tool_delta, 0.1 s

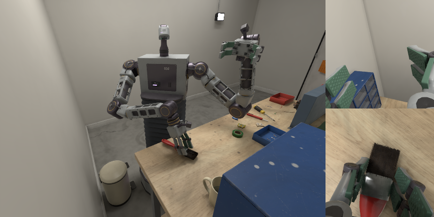R 102 550 589, 36 89 -29, -63 1 -78, 50. L 263 77 550, -58 7 -81, -81 -10 57, 99. Camera 591, -1 46 89, 100 3 0

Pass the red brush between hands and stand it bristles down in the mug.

R506504483503499515487 L500500500500500500495
